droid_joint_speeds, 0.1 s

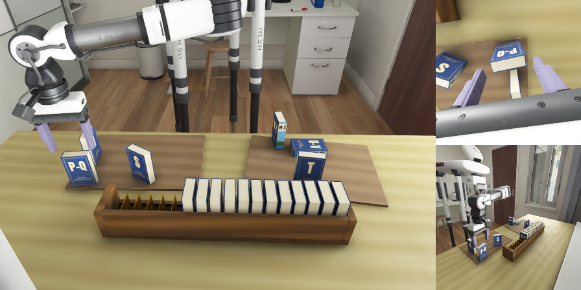R joints 15 98 97 79 81 85 -82, 591 -488 867, 0 0 -100, -19 -98 0, 76. Torso joints 595. Base. Camera 1212 -307 1259, -78 21 -59, 27 96 -2

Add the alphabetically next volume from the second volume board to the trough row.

[0.02, -0.15, 0.12, 0.00, 0.12, -0.15, -0.01, 0.31, -0.001, 0.000, 0.000, 0.00]
